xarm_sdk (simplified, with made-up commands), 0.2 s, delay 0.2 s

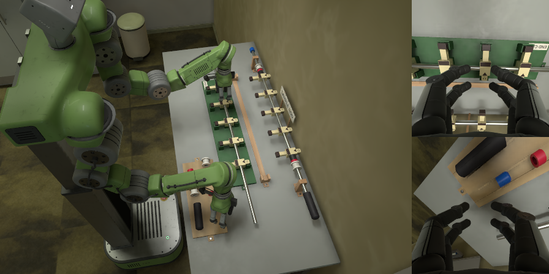R 414 -300 92, 0 -21 -98, 55 82 -17, 38, tips 19 -27 146, 18 27 146, -18 28 146, -18 -28 146. L 525 276 130, 0 1 -100, -1 100 1, 35, tips 19 26 146, 18 -26 146, -18 -25 146, -18 25 146. Base. Camera 297 -705 1231, 8 56 -82, 99 -16 -1
right.set_servo_cartesian([414.2, -300.3, 92.0, -170.0, 6.4, 147.5])
right.set_gripper_position(258)
right.move_thumb(18.6, -27.1, 146.5)
right.move_index(18.4, 27.1, 146.2)
right.move_middle(-18.4, 27.7, 146.5)
right.move_ring(-18.4, -27.6, 146.4)
left.set_servo_cartesian([525.2, 275.8, 130.0, 179.6, 0.0, -179.2])
left.set_gripper_position(238)
left.move_thumb(18.6, 25.8, 145.8)
left.move_index(18.4, -25.5, 145.6)
left.move_middle(-18.4, -25.3, 145.9)
left.move_ring(-18.4, 25.4, 145.8)
base.move(0.0, 0.0, 0.0)

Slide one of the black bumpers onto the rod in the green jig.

right.set_servo_cartesian([406.4, -195.8, 80.8, -169.9, 19.4, 117.6])
right.set_gripper_position(259)
right.move_thumb(18.6, -27.2, 146.5)
right.move_index(18.4, 26.7, 146.2)
right.move_middle(-18.4, 27.9, 146.5)
right.move_ring(-18.4, -27.8, 146.4)
left.set_servo_cartesian([525.3, 273.3, 135.1, 179.7, -0.4, -179.2])
left.set_gripper_position(253)
left.move_thumb(18.3, 26.3, 146.8)
left.move_index(18.4, -26.8, 146.7)
left.move_middle(-18.4, -27.0, 146.8)
left.move_ring(-18.4, 26.5, 146.4)
base.move(0.1, -0.1, 0.0)
